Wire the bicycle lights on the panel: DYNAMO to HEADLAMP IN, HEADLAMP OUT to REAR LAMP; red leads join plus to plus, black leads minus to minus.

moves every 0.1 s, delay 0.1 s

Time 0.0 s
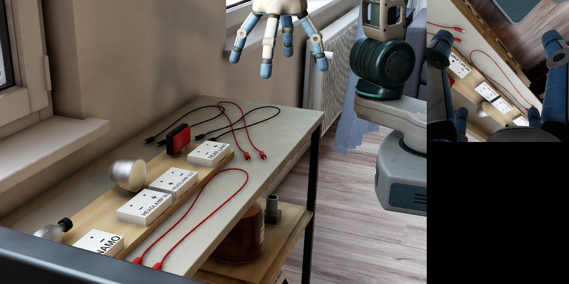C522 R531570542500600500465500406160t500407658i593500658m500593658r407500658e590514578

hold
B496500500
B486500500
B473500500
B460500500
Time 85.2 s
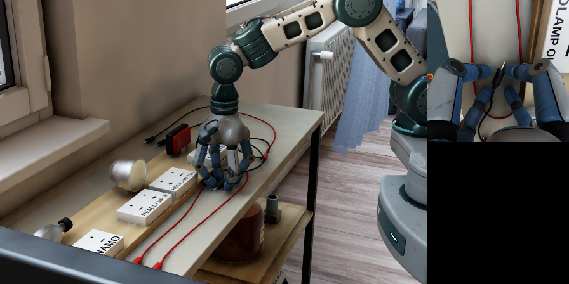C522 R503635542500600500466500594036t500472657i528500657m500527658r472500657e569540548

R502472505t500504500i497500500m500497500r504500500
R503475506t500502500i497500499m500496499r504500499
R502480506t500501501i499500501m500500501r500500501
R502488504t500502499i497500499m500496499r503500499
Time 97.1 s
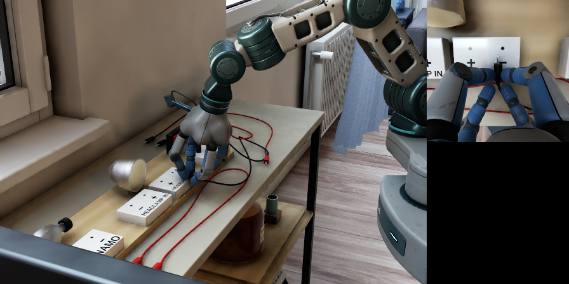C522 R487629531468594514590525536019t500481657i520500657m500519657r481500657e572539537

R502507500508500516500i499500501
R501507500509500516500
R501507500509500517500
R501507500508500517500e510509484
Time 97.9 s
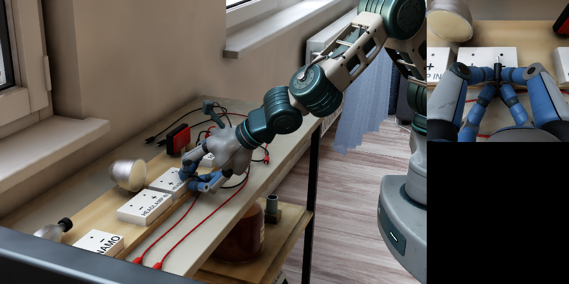C522 R487632531432567531572553544021t500479658i520500659m500519658r481500657e582544527

Ri498500499
Rt500502499
hold
R500501500t500502499i498500498
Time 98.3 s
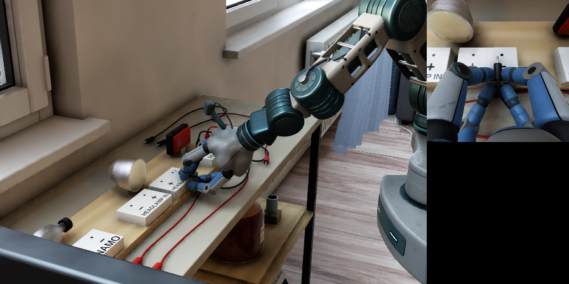C522 R487632531432567531572553544020t500480658i520500658m500519657r481500657e582544527

R501500500i497500499m500497501r504500501
R502500500t500501500i498500499r504500500
R502499500i499500500m500496501
Rt500505499i494500498m500497498r504500498
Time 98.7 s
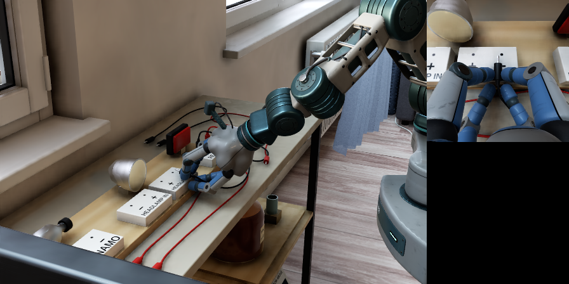C522 R488631531432567531573553544019t500480658i520500658m500517658r484500658e582543527

Rt500507497i491500496m500494496r506500496
Rt500507497i491500496r506500497
hold
R500499499
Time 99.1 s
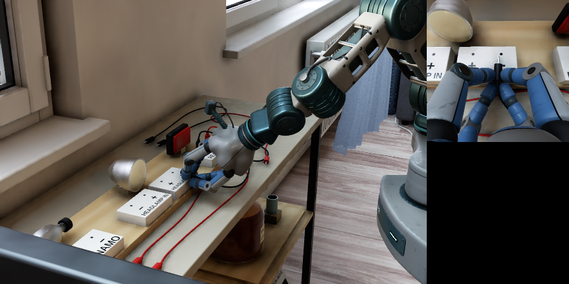C522 R488631531432567531573553544012t500481658i519500657m500513655r488500655e582543527

R501496499
R501493499500500499500
R500491500499498496500
R498490501497497493500
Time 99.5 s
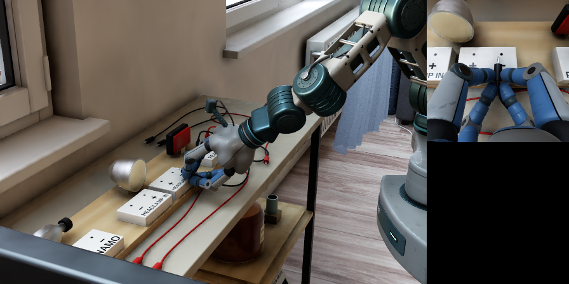C522 R488629531433568531573552544012t500481658i519500657m500513655r489500655e583542528

R498490502496496491500e498487516
R498491502496496491500
R497493502497496491500
R497494502497496491500
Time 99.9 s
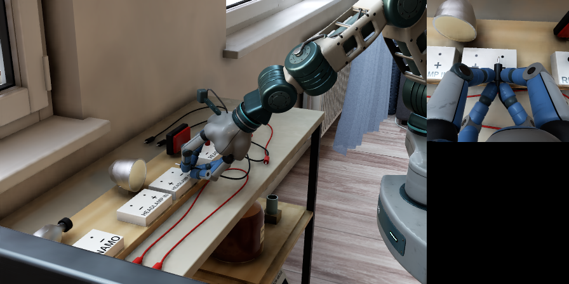C522 R487626532441577523577545546012t500481658i519500657m500513655r489500655e583538534

R496496502497496491500
R496496503496496491500
R496496503497496491500
R496496503497496491500
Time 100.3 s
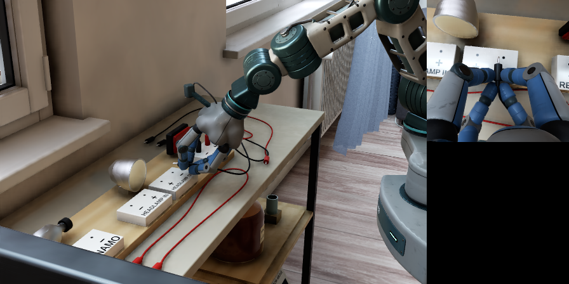C522 R486624532449584517579538548012t500481658i519500657m500513655r489500655e581537537

R496497503497496491500
R496496503497496491500
R495496503498496491500
R495497502498496491500
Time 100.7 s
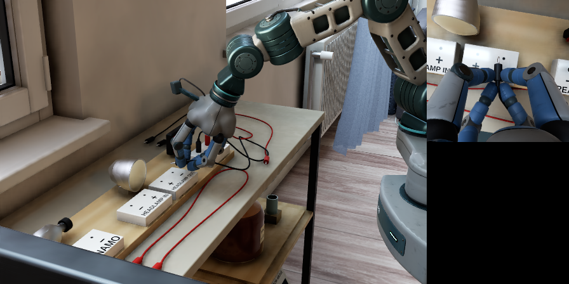C522 R485623533461592510580528552012t500481658i519500657m500513655r489500655e575538540

R495497502497496491500
R495497503498496491500
R495497503498496491500
R496498502498496491500
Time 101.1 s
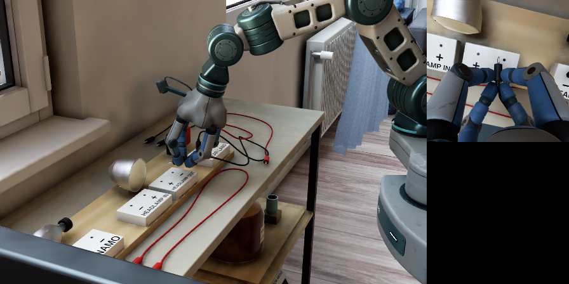C522 R483622534473596505580519556012t500481658i519500657m500513655r489500655e568539542

R496498502498496490500
R496498502499496490500
R497498501499496491500
R497498501499496491500
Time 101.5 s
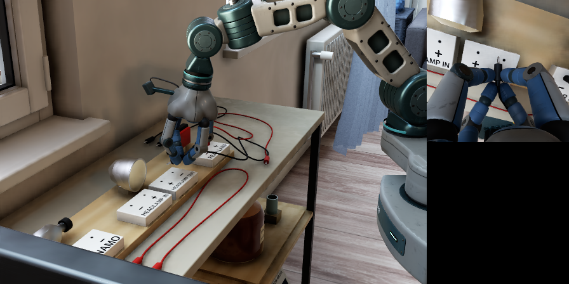C522 R482621535487599502579509561012t500481658i519500657m500513655r489500655e560542543

R498498501499496490500
R497499501499497491500
R499499500499498495500
hold
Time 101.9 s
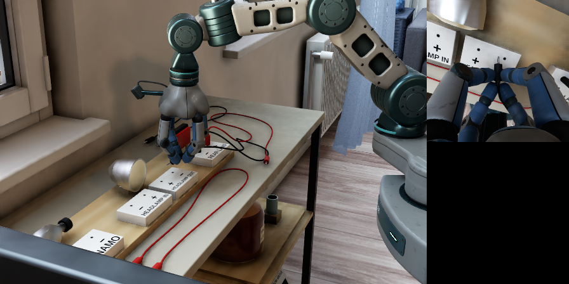C522 R481620535500600500576500565012t500481658i519500657m500513655r489500655e552545544

hold
hold
R499501503499500492500
R499501506499500485500
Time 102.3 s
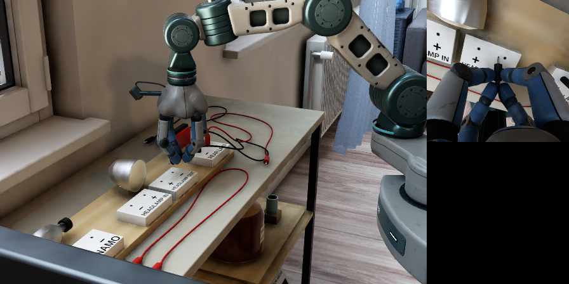C522 R482620535501600500576499565012t500481658i519500657m500513655r489500655e550545544

R498503507499500483500
R499502507499500484500
R500503505499500488500
R500508501500500493500
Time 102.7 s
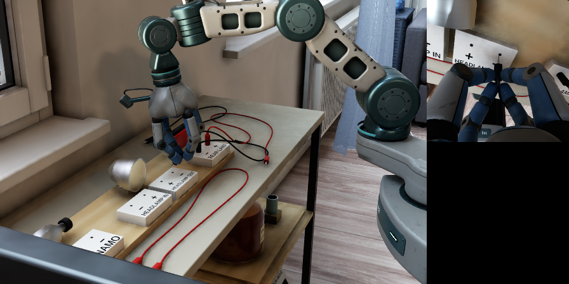C522 R481621538524597498574483565012t500481658i519500657m500513655r489500655e535547544

R501508500
R500507501
R498505500500500502500e504501500
R496502501500500506500e510498500
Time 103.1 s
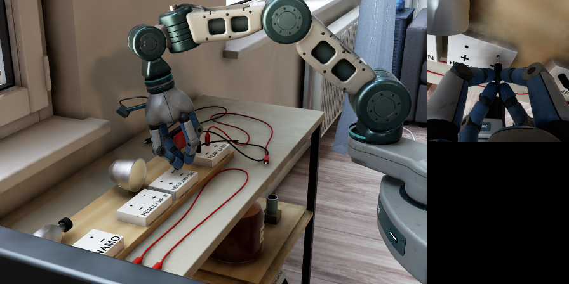C522 R482624538528596498573480565012t500482657i519500657m500513655r489500655e534548543

R495501501501500509500e516500501
R494501501501500510500e517503503
R494501501501500510500
R492502501501500510500
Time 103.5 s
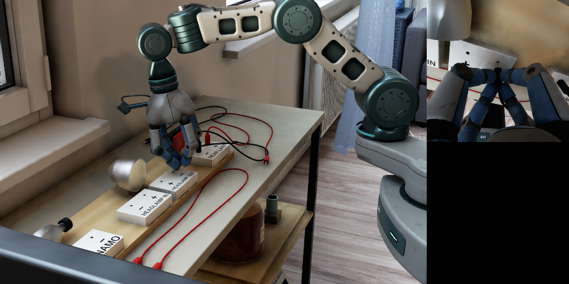C522 R480624539517598499575488565011t500483657i517500657m500513655r487500656e539549544

R493503500501500509500
R493503501500500509500
R494503501500500508500
hold
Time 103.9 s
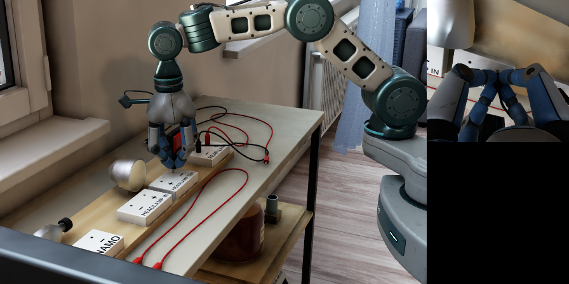C522 R476625539504600500576497565010t500485656i516500656m500514655r487500656e545547544

hold
hold
hold
R499502500t500504498i493500497m500496498r505500497
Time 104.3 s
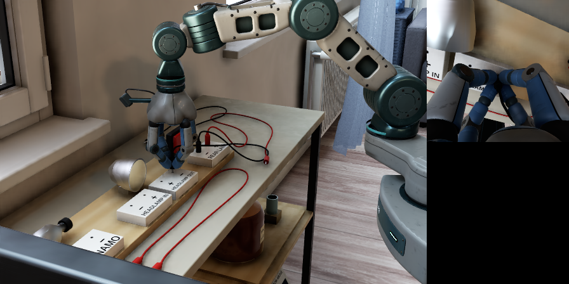C522 R476625539500600500576500565010t500485656i515500656m500513655r487500656e546547544

R499503500t500508496i487500494m500490495r511500494
R500506500t500510495i483500491m500486493r516500491
R500508500t500510495i483500491
R500510500
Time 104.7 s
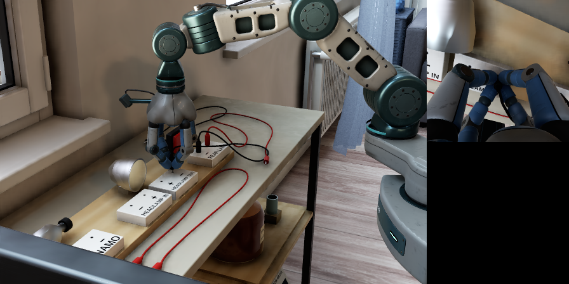C522 R475626539500600500576500565008t500486656i514500656m500512654r488500655e546547544

R500510500
R500512501
R500514501
hold
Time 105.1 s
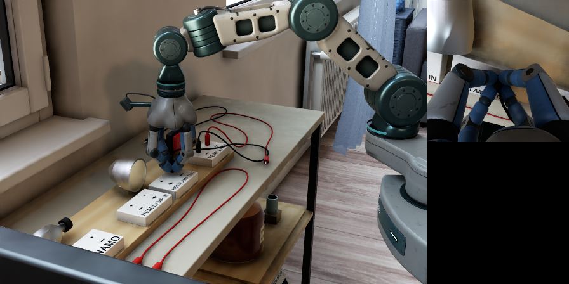C522 R475628539500600500576500565007t500486656i514500656m500512654r488500655e546547544

hold
R500504501
R500500501m500487493r515500492
R500499501t500506497i489500494m500492495r509500494
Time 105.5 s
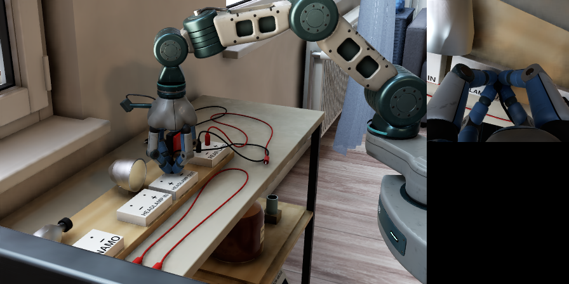C522 R475628539500600500576500565007t500486656i514500656m500512655r488500655e546547544

R500498501t500499500i499500499m500501500r499500499
Rt500494502i506500502m500508503r492500502
Rt500494502i507500502m500509503r491500502
Rt500494502m500508503r492500503
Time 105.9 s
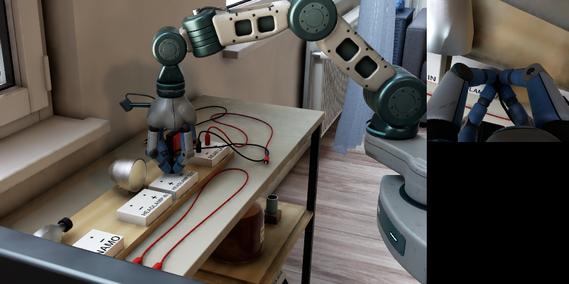C522 R475627539500600500576500565018t500481657i518500657m500518657r482500657e546547545

Rt500498500m500504501r496500501
Ri501500500m500501500r499500500
hold
Rr501500500
hold
Rt500497500i503500500m500503500r497500500
R500495500
R500489500
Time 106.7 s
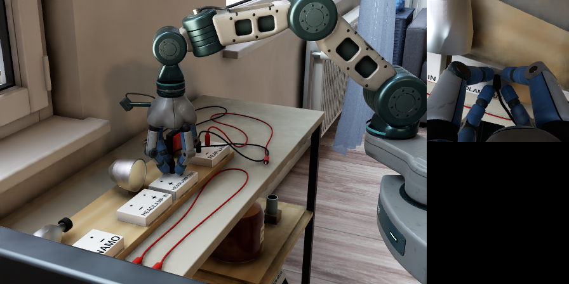C522 R475627539500600500576500565025t500478657i522500657m500522657r478500658e546547544

R501481499
R503477498e506496500
R504473498
R506473499500499500500
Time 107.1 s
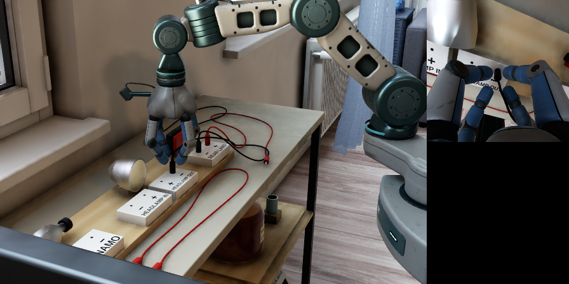C522 R476619539500600500576500565029t500476657i524500658m500524657r476500657e548545544

R510476505500495500500
R517479513500490500500
R526483523500484500500
R533488530500477500500
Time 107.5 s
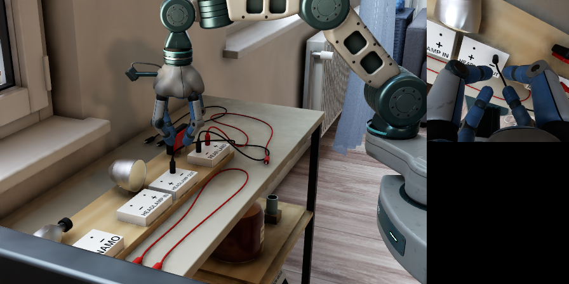C522 R482609542499600500569501573029t500476657i524500658m500524657r476500657e556540547

R539493535500471499500
R542497537500467499500
R542500537500464499500
R541502536500463500500
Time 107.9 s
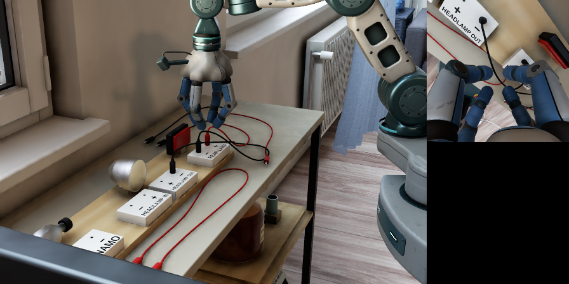C522 R498606557500600500531500595029t500476657i524500658m500524657r476500657e572534554

R541505536500462500500
R541508536500463499500
R540512535500465499500e531499509
R537516533500468499500
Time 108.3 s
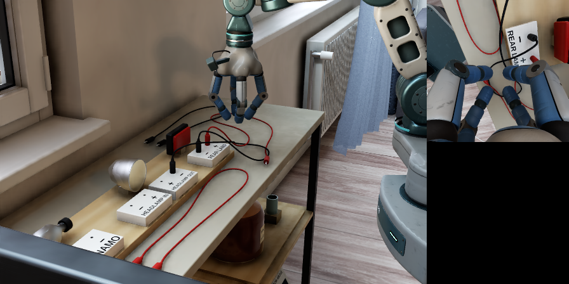C522 R516609572500600500477500597029t500476657i524500658m500524657r476500657e587532558

R532520528500474500500
R524522522500479500500
R517524515501485500500
R510523509501490500500
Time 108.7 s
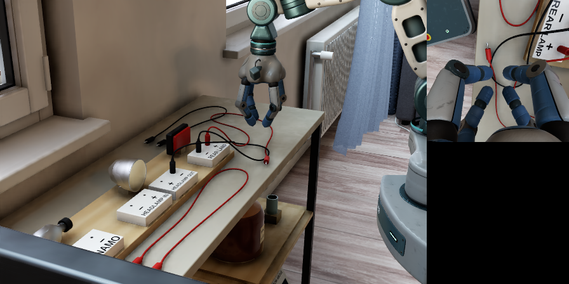C522 R528618583500600499444500583029t500476657i524500657m500524657r476500657e594532560

R504514503500495500500
R501505501
hold
hold
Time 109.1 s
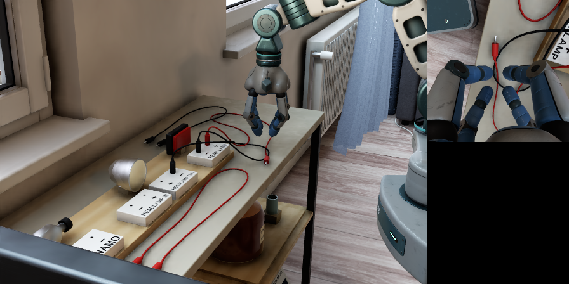C522 R530623585500600500439500579029t500476657i524500658m500524657r476500657e593533561

R500506482500502500500
R500513464500504500500
R498518458
R496521464
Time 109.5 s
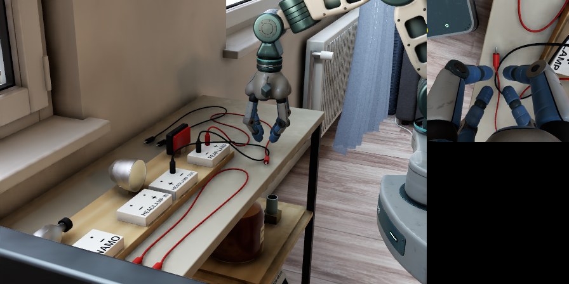C522 R530627575500600500442500581029t500476657i524500657m500524657r476500657e593532557

R496522474
R497521483500500500500
R499516492e493507498
R500511499
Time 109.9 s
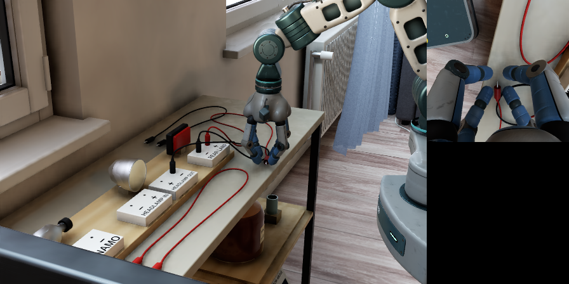C522 R529636565500600500442500581029t500476657i524500657m500524657r476500657e589534555

R501505508
R502502515
R503501518
R503500518
